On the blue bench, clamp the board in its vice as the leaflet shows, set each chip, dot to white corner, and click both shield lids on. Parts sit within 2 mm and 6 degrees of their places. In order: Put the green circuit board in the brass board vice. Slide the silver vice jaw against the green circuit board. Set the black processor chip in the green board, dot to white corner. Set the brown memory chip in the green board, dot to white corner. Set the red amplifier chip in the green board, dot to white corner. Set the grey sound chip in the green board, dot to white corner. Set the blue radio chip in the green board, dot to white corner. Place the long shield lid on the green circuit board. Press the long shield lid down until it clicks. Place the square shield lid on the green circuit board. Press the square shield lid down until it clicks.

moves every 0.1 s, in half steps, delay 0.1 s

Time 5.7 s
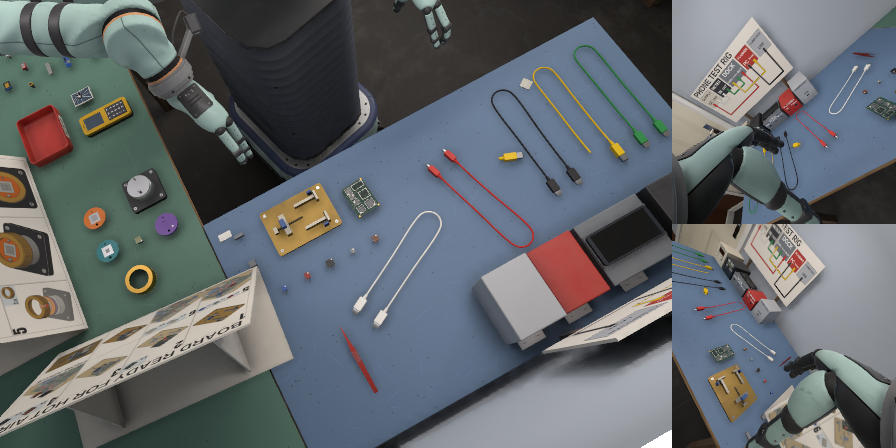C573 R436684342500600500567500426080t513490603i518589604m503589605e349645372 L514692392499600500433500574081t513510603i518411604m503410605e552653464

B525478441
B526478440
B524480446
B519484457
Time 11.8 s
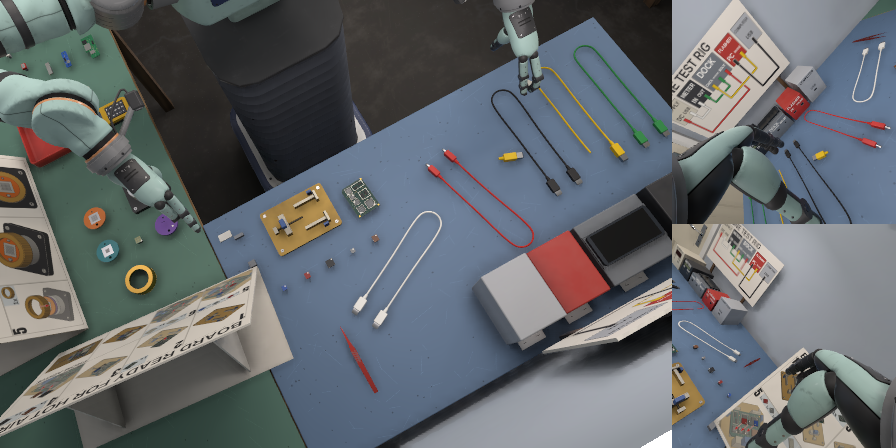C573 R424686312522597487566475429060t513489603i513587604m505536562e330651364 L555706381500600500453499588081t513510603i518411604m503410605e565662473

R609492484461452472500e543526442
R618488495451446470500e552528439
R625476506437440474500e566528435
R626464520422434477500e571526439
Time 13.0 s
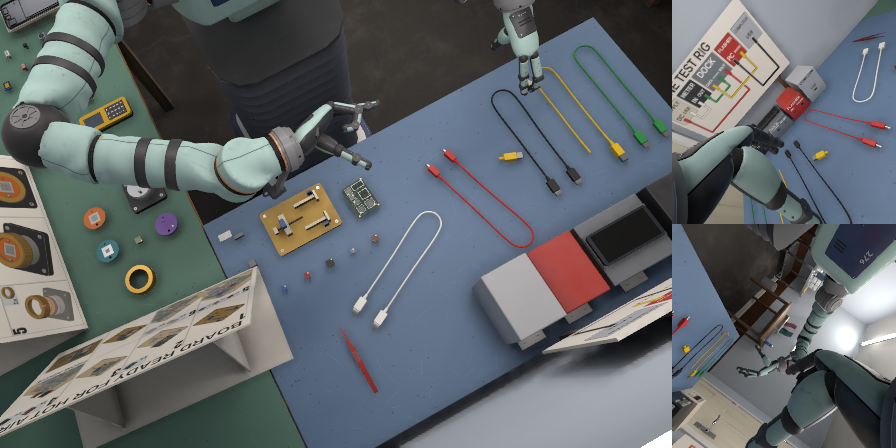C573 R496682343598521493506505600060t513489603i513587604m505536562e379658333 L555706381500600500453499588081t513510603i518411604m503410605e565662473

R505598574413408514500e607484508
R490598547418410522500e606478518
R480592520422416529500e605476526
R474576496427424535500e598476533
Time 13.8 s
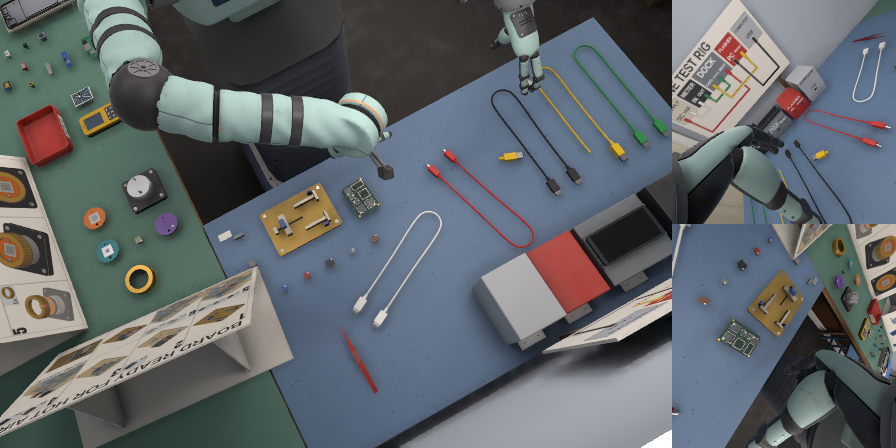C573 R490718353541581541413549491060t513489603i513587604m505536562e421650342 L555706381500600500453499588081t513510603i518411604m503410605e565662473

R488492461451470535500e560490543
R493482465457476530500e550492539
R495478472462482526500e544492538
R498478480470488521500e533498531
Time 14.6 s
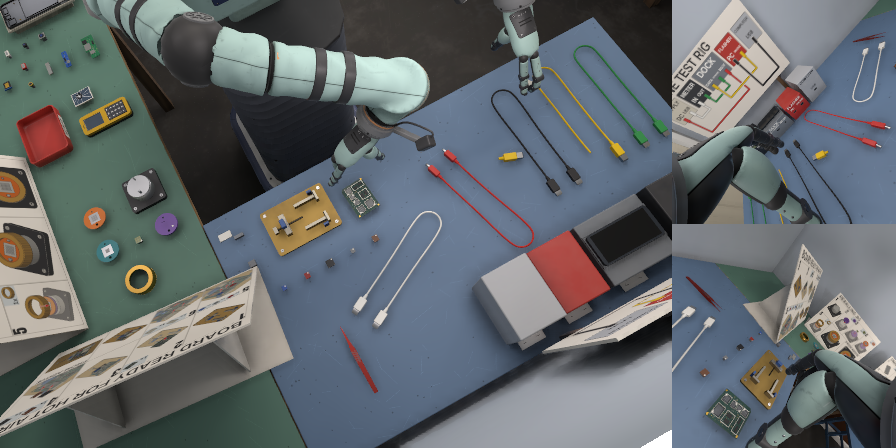C573 R487714340501600501412501453060t513489603i513587604m505536562e438646356 L555706381499600500453499588081t513510603i518411604m503410605e565662473

hold
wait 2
R496496500
R494494501
hold
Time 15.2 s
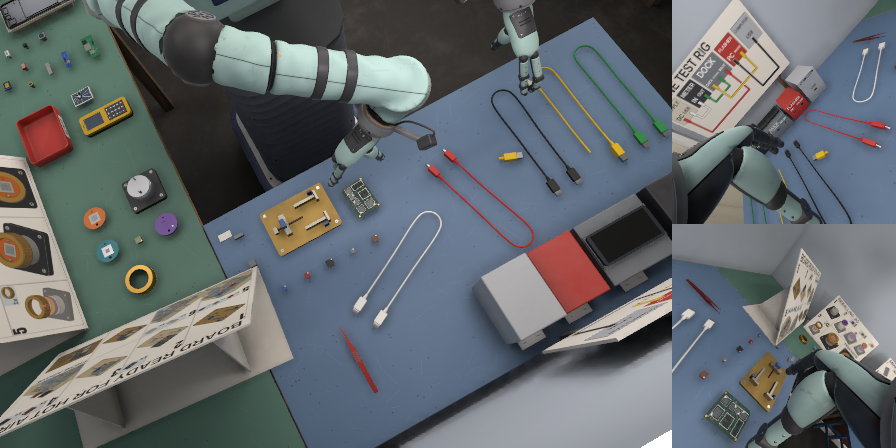C573 R487714339500600501412500452060t513489603i513587604m505536562e439646357 L555706381499600500453499588081t513510603i518411604m503410605e565662473

hold
hold
R496506500e506506501 L496508500e504516496
R496524500e510514503 L498526500e503532492
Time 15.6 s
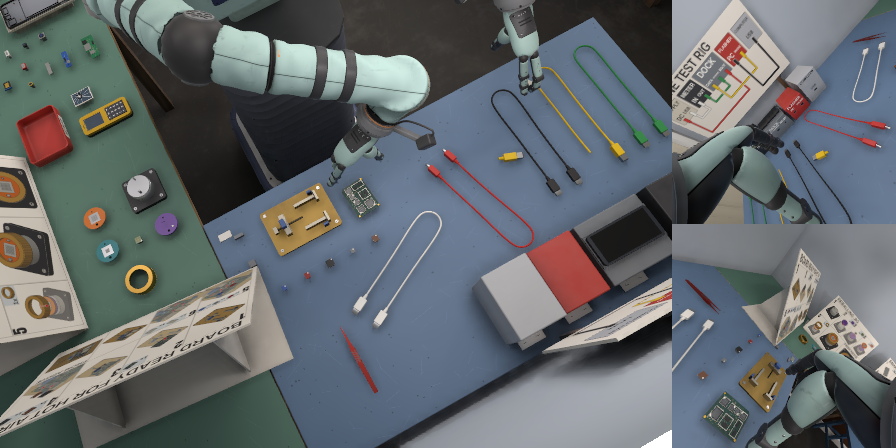C573 R487714339500600501412500452060t513489603i513587604m505536562e438646356 L555706381500600500453500588081t513510603i518411604m503410605e565662473

R498540500e512528499 L500540500e505546491
R500550498e511538493 L500548498502500502500e507556491
R498552498e511538491 L498552498e507554493
R496548500e509538491 L496548500e506548495
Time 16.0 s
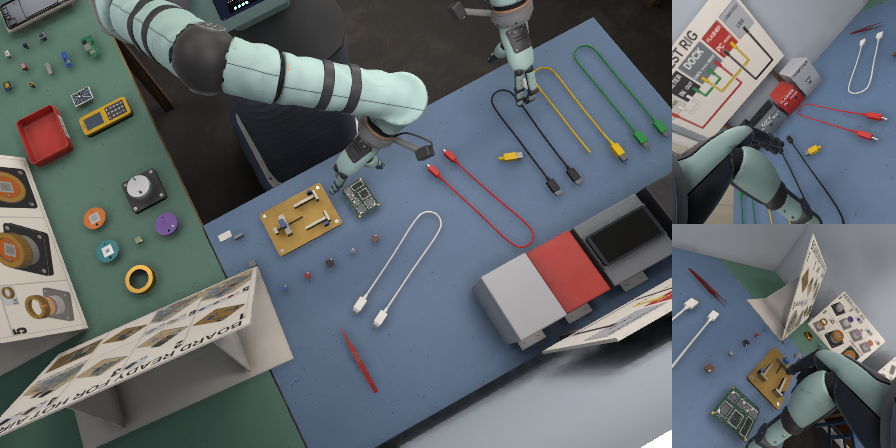C573 R487725339500600501412500452060t513489603i513587604m505536562e440651356 L555717380499600501453498588081t513510603i518411604m503410605e567671472

R496538502500500500500e509536489 L494540505e504544496
R494526505e505530491 L494528505498500498500e504540500
R494514505e504518496 L496512504e502532500
R496498502498500500500e502504504 L496498504
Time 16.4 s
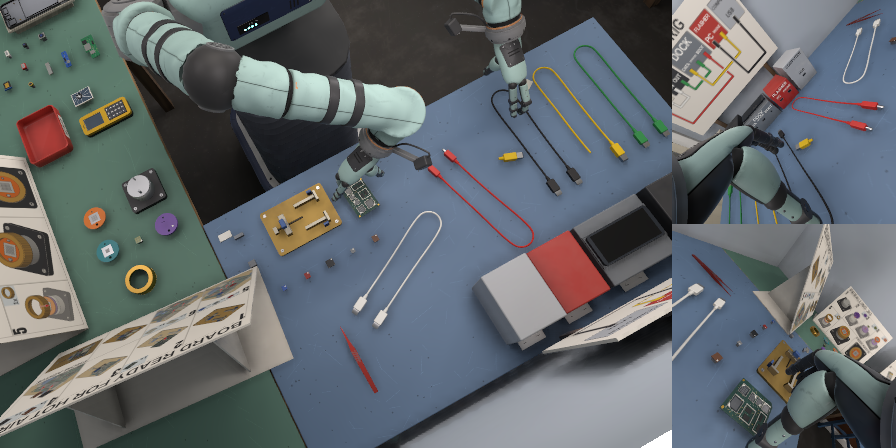C573 R487733339500600501412500452060t513489603i513587604m505536562e441658353 L555726380499600501453499588081t513510603i518411604m503410605e568680472

L496492502
hold
hold
hold
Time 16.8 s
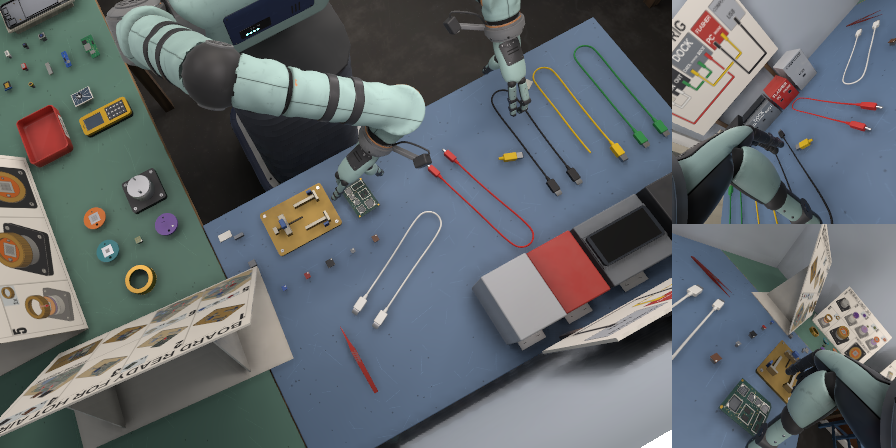C573 R487732339500600500412500452060t513489603i513587604m505536562e441658354 L555725381499600500453499588081t513510603i518411604m503410605e567681473

R498508500t500504501i500496501
R498518500502500498500t500508501i500491497
R496530500t500511497i500488492
R496538498t500513491i500490490
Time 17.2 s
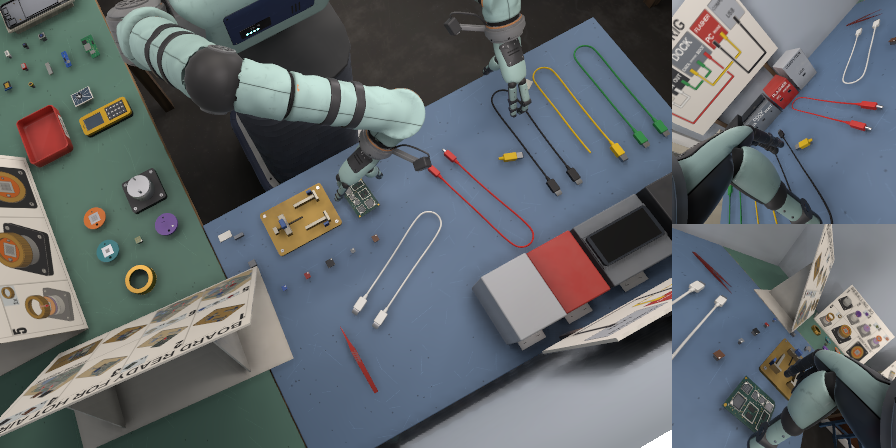C573 R487736339500600501412501452050t513495604i512579605m505536562e441659353 L555725381499600501453499588081t513510603i518411604m503410605e567682473

R496536500t500512487i500493488
R496528502t500507491i500497494
Rt499503494i500497496
R498502500t499501500i500499500
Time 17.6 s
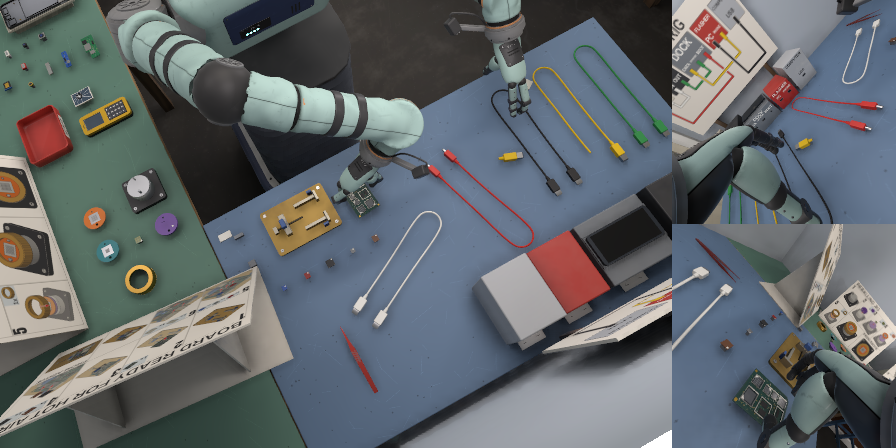C573 R487743339500600501412501452032t513508593i513570593m505536562e443664351 L555725381499600501453499588081t513510603i518411604m503410605e567682473

R498498500t500504500i501496499m500500498
Rt500501499i500501500m500501500
Rt500502499i500499499m500500499
R498506500500498500500t500499498i500502499m500500501
R498516500500494500500
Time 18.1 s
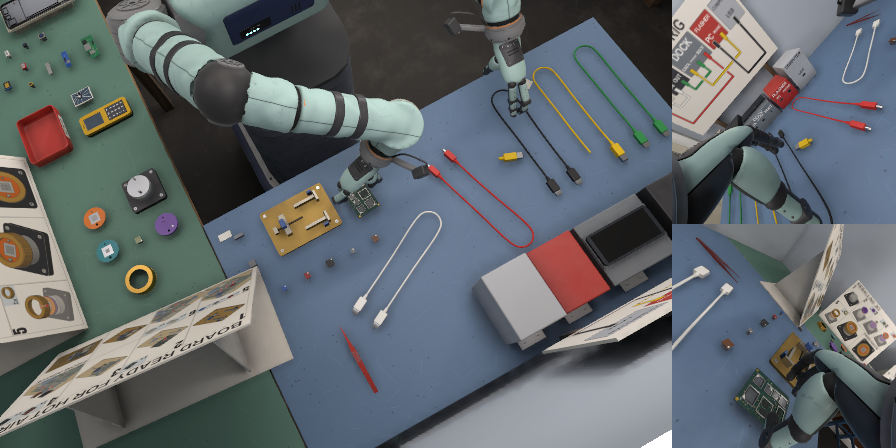C573 R487743339500600501412501452030t513510592i513569592m505537562e443664351 L555725381499600501453499588081t513510603i518411604m503410605e567682473

R498520498500492500500
R498518498500492500500
R498514500
R498510500500496498500
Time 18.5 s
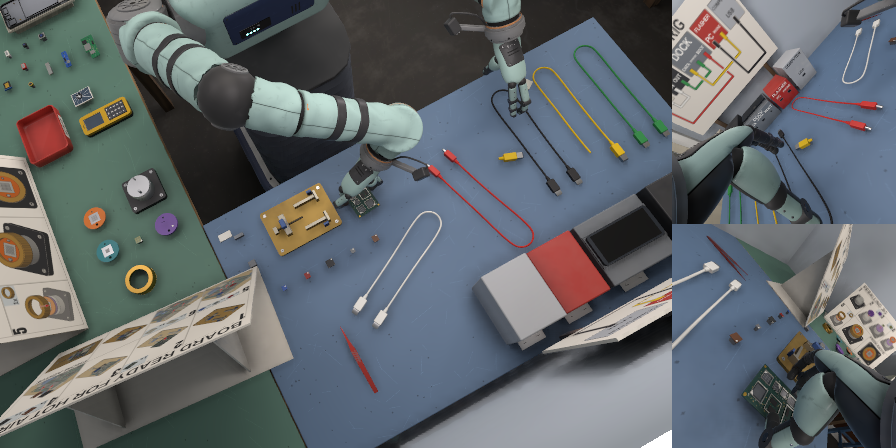C573 R487748339500600501415500448031t513510591i513569591m505537562e444667350 L555725381499600501453499588081t513510603i518411604m503410605e567682473

R498506500
R496504500
R496502500
hold
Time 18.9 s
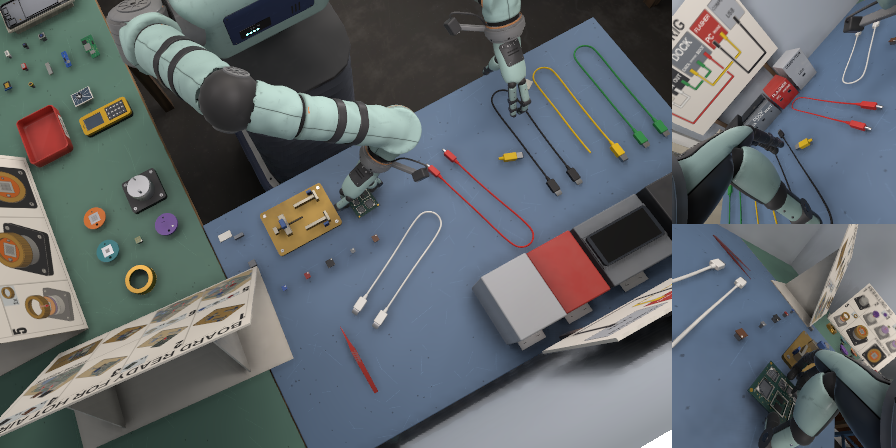C573 R487750338501600501416501446031t513510591i513570591m505537562e444668350 L555725381499600501453499588081t513510603i518411604m503410605e567682473

Ri500497500
Ri500495500
Rt500501500i500499500
Rt500504500i500498500m500500499
Rt500505500i500498500m500500497
Rt500505499i500496499
Rt501505499i501495499m500500497
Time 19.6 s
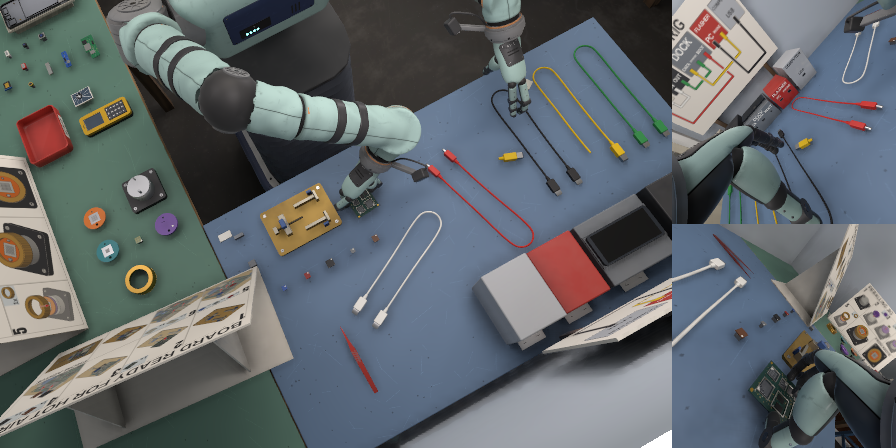C573 R487750338501600501416501446029t513511591i513568591m505537560e444668350 L555725381499600501453499588081t513510603i518411604m503410605e567682473

Rm500500497
hold
Rt500504500
R498500500
R498496500t500505499i500494499m500500498
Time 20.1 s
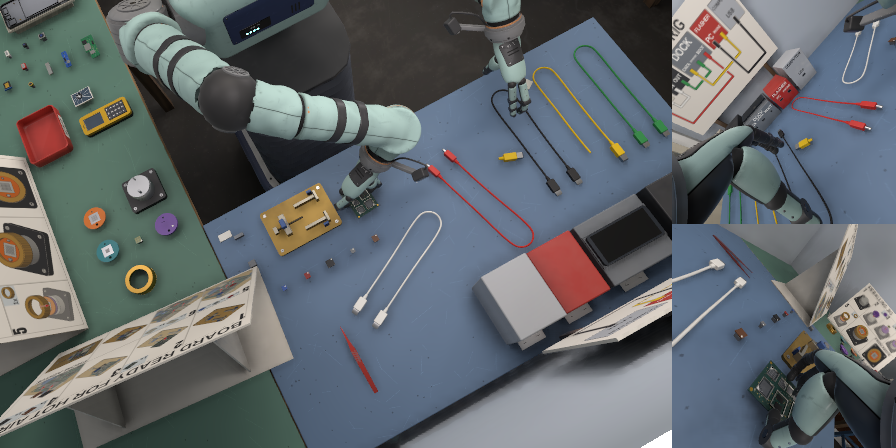C573 R487750339501600501416501446027t513513590i513567591m505537557e444668350 L555725381499600501453499588081t513510603i518411604m503410605e568682473

R498490500
R496484502t501506499i501493499m500500498
R496478502
R494474501t500506499m500501498
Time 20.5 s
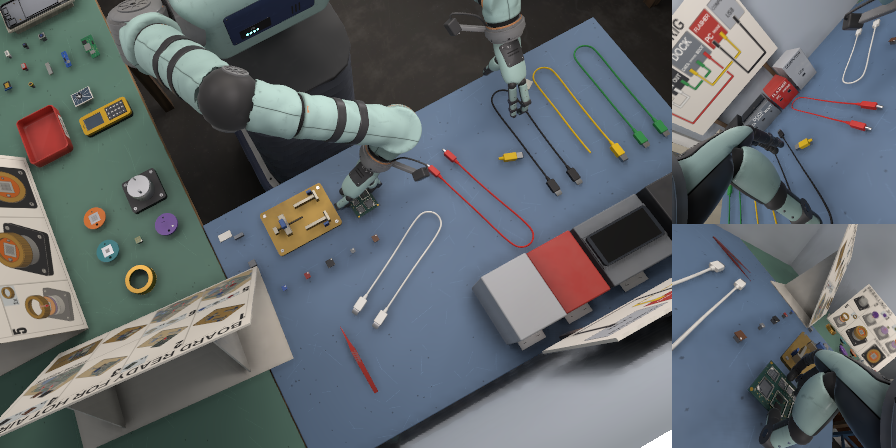C573 R487748338501600501416501446026t513513591i513567591m505537555e443667350 L555725381499600501453499588081t513510603i518411604m503410605e568682473

R484476498500502500500
R473482492
R461486488500502500500
R450490485500504500500
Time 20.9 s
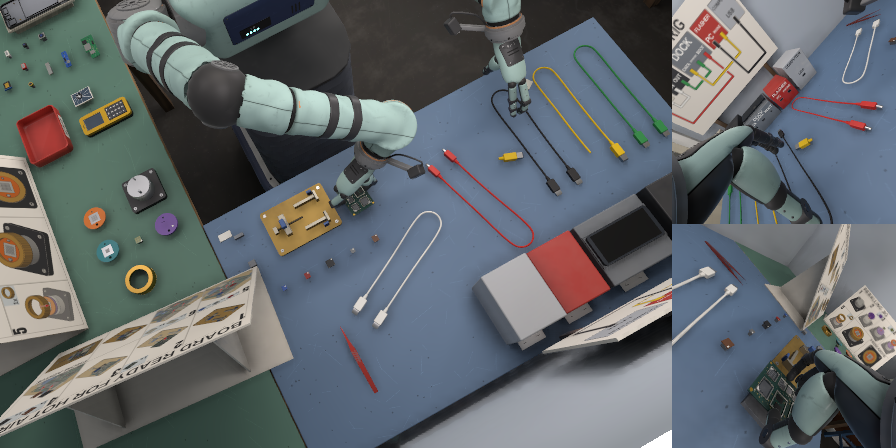C573 R484744338501600501415501447027t513513591i513567591m505538553e440663349 L555725381499600501453499588081t513510603i518411604m503410605e567682473

R440494484500504502500
R434496482500504502500
R436498482
R442498485500504500500
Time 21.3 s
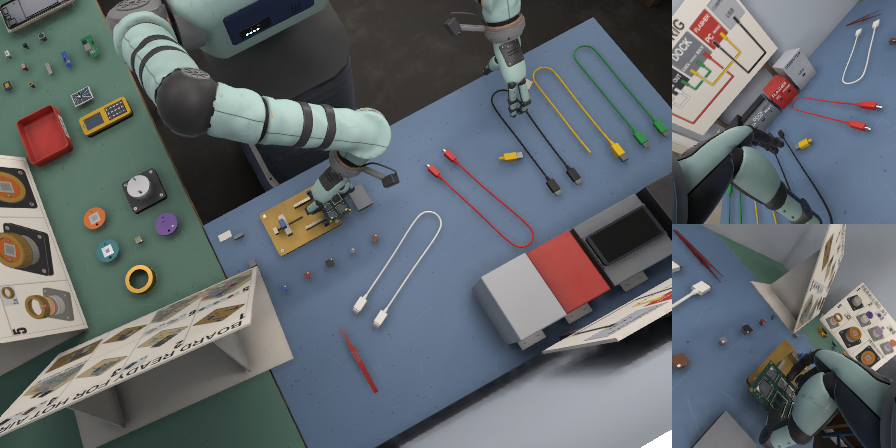C573 R472743334501600501414501449026t513513591i513567591m505538553e430659344 L555725381499600501453499588081t513510603i518411604m503410605e567682473

R455500490
R467502493500504502500
R482506498
R492508499500502500500t501503500i500497500
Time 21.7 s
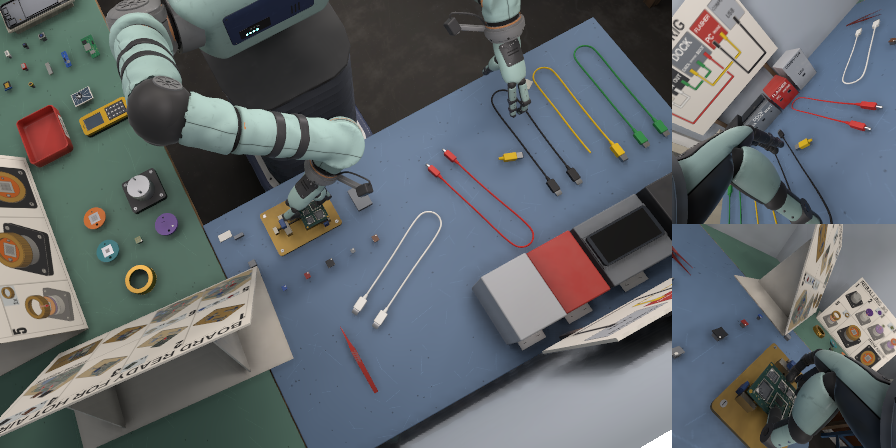C573 R462743331501600501413501451024t513515590i514565591m505538553e423657340 L555725381499600501453499588081t513510603i518411604m503410605e567682473

R496506500500502500500m500500501
R496504500
Rm500499502
hold
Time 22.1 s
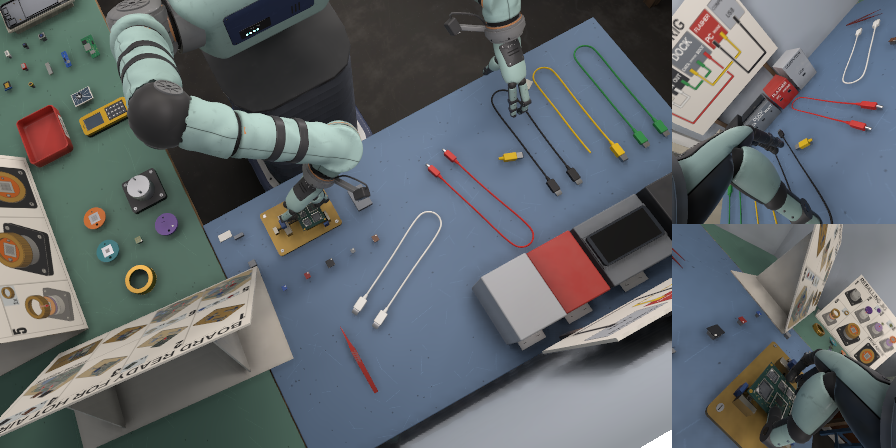C573 R461745331500600501412500453024t513515591i513565592m505538554e423659340 L555725381499600501452499588081t513510603i518411604m503410605e567682473

hold
hold
hold
hold
R498500500500498500500
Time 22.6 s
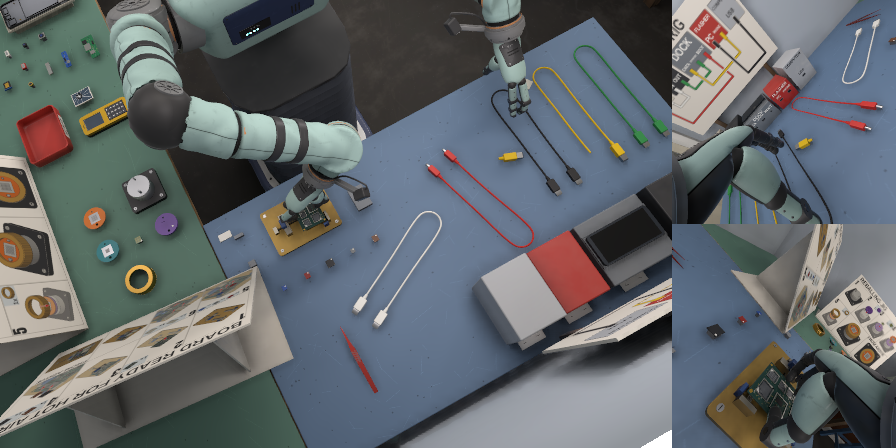C573 R461746331500600501412500452023t513515591i513565592m505537555e423659340 L555725381499600501453499588081t513510603i518411604m503410605e567682473

R498502500500496500500
R498504500500496500500
R498504500500496498500
hold
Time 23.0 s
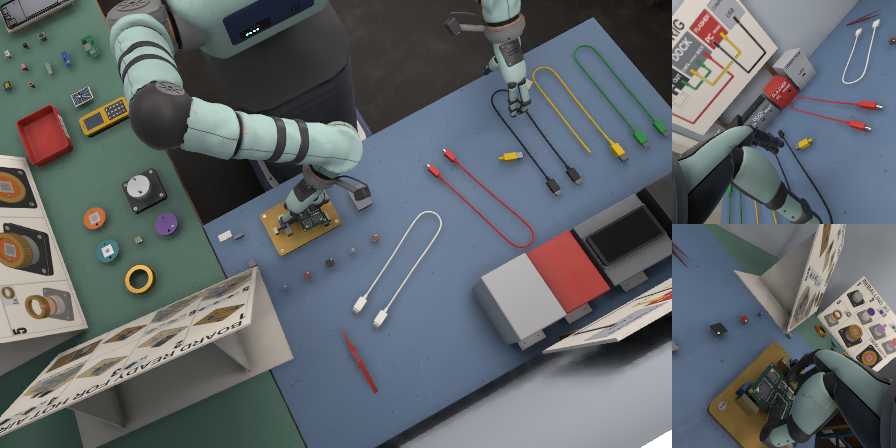C573 R461747331500600501413500451023t513515591i513565592m505537555e423659340 L555725381499600501453499588081t513510603i518411604m503410605e567682473

hold
hold
Rt500502500m500500502
Rt499499500i500500499m500500504
Rt498496500i499503499m500500505
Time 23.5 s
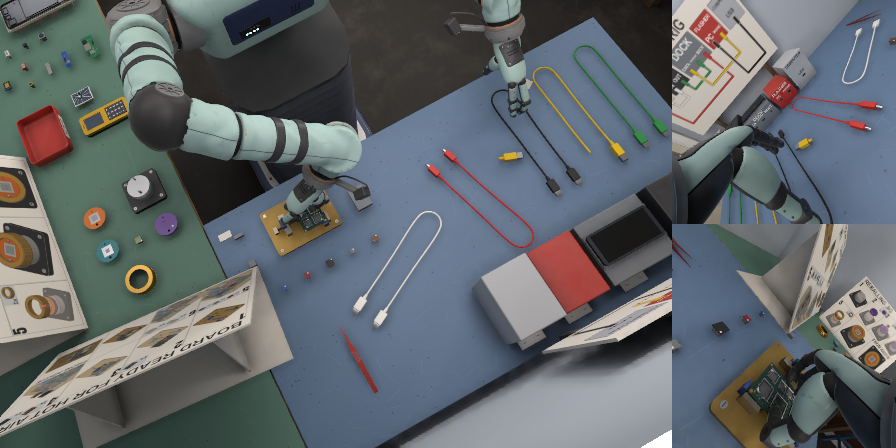C573 R462747331501600501414501450023t513515591i513565592m505537556e423659339 L555725381499600501453499588081t513510603i518411604m503410605e567682473

Rt499495500i499504500m500500505
Rt500494500i500504500
Rt499494500m500500502 L498496502
Rt500493500i499504500
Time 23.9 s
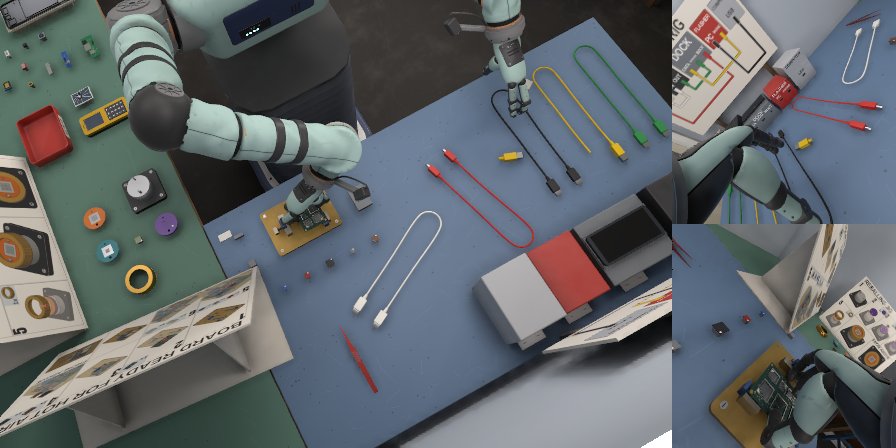C573 R461747331501600501414501450026t512513591i513567591m505536562e423659339 L555725381499600501453499588081t513510603i518411604m503410605e567682473

R498500500i499504500
hold
Rt501501500
R494496501500500500500
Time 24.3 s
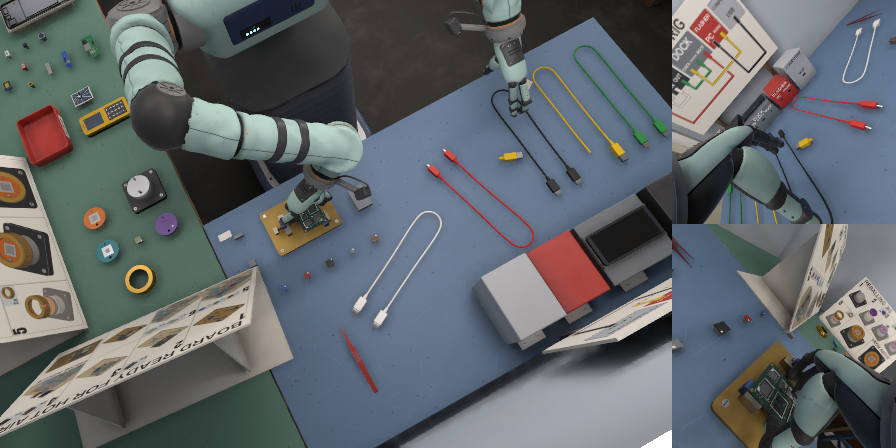C573 R462747331500600501414501450033t512507591i513569591m505536562e423659339 L555725381499600501452499588081t513510603i518411604m503410605e567682473

R494492501
R496486500t500501500
R496480500
R494474499
